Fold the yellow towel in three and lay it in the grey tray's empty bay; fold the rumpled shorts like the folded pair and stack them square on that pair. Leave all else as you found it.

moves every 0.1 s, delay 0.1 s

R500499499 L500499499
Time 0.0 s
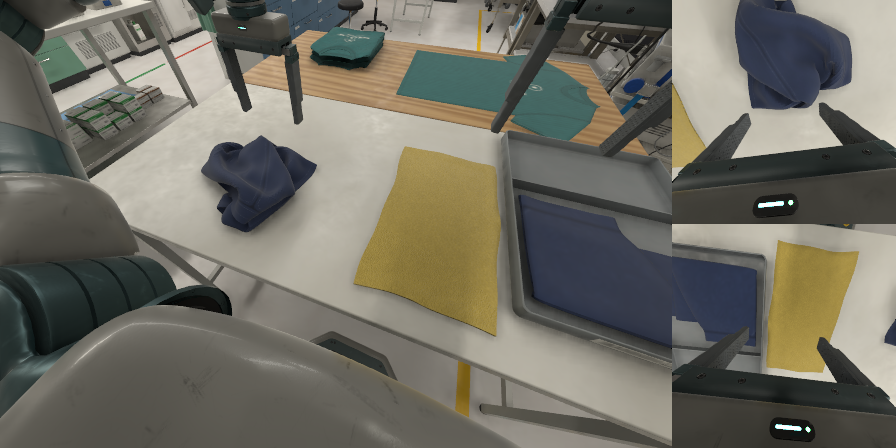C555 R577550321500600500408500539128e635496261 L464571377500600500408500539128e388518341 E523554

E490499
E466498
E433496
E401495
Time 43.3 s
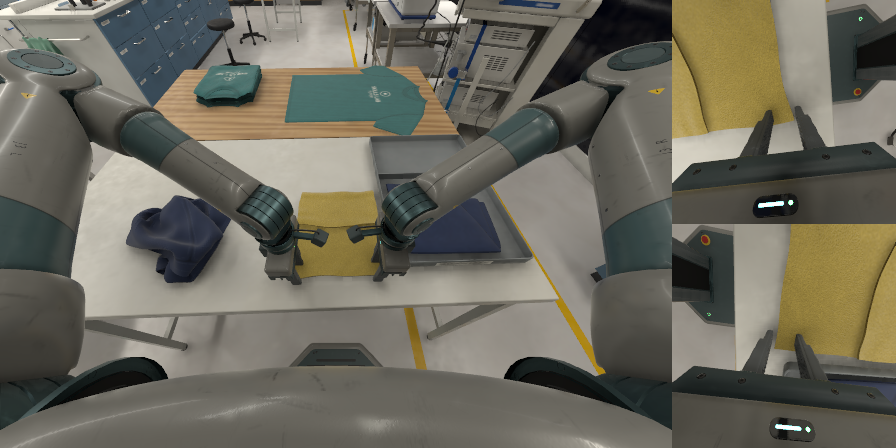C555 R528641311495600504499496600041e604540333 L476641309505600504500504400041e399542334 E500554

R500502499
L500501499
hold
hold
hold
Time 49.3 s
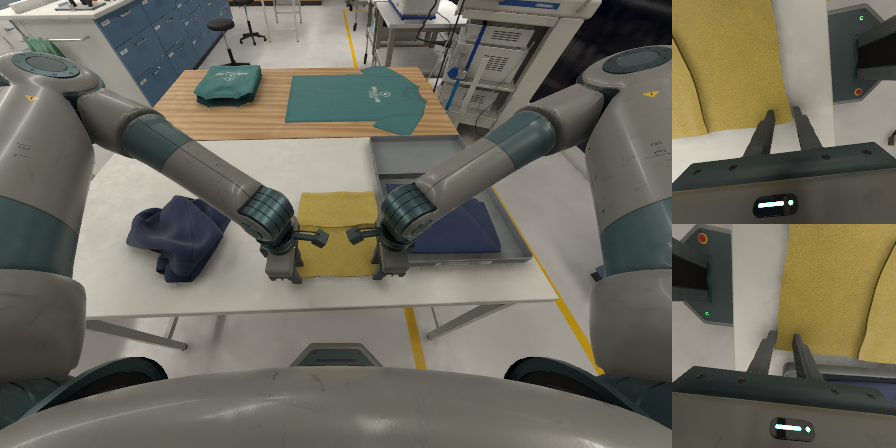C555 R528642311495600505499495600033e604541334 L476642309505600504500504400035e399543334 E500554

L500502499500500500490
L500501499500500500490
R500501498 L500501498499500500504
R500501498499500501494 L500501498499500500497
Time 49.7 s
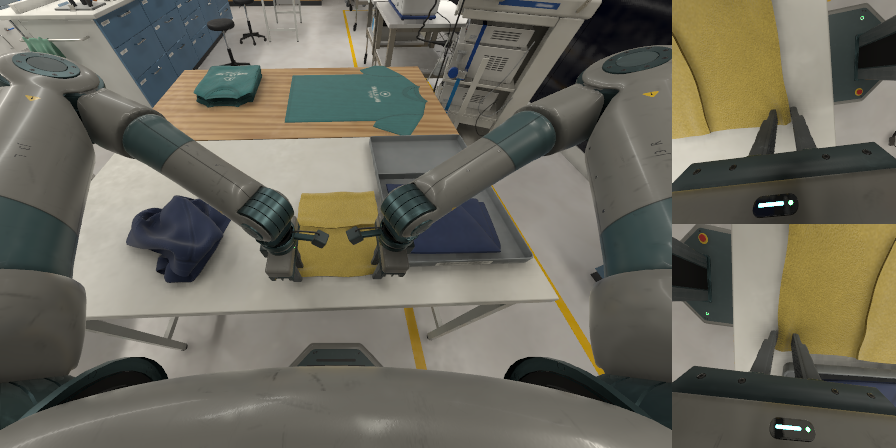C555 R528642311495600505499495600028e604541334 L476642309505600505500505400025e399543334 E500554

hold
L500502499
R500502498
R500502498500500500494 L500501499500500500494
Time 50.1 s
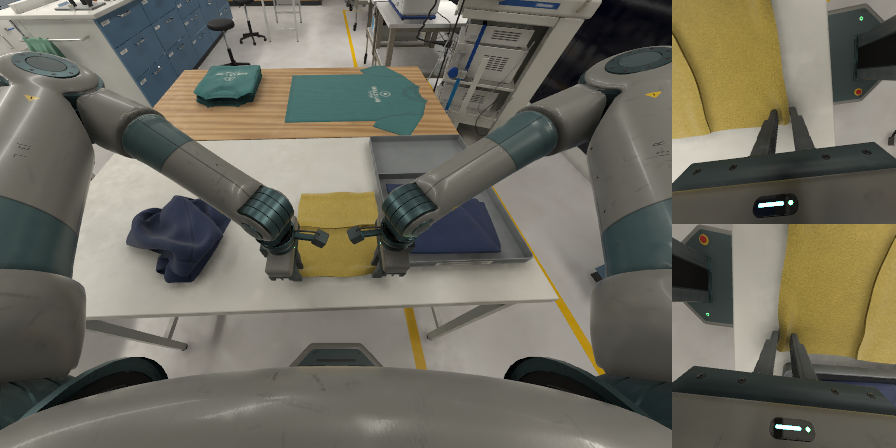C555 R528642311495600504499496600022e605541333 L476642309505600504500504400022e399543334 E500554

hold
R500501498
hold
R500502498499500500495 L500502498499500500494
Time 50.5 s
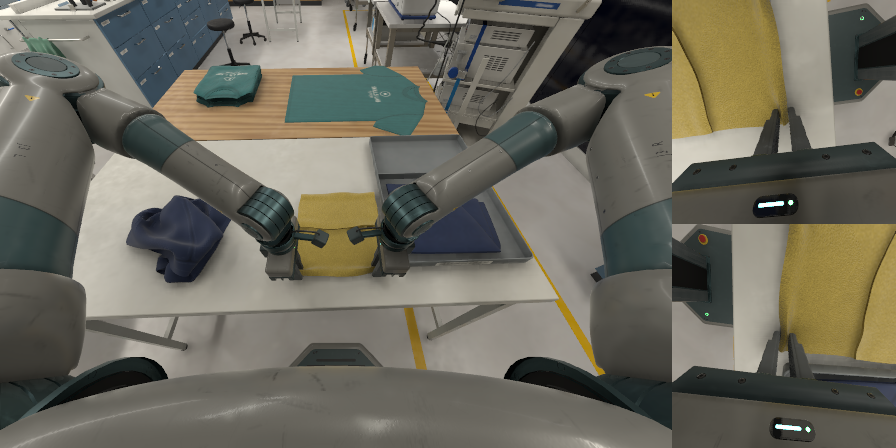C555 R528642311495600505499495600017e605541333 L476642309505600504500504400017e399543334 E500554

hold
R500501498 L500501498
hold
R500502498499501500494 L500501499500500500495
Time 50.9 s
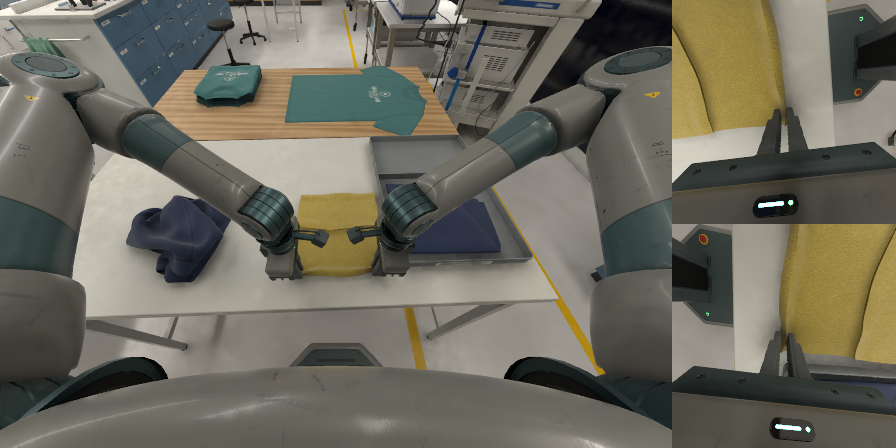C555 R528642311495600504499495600012e605541333 L476642309505600504500504400011e399543334 E500554

R500502498499501500494 L500502499500500500495
R500501498
L500501499
hold
R500502499500500500490 L500501499500500500490
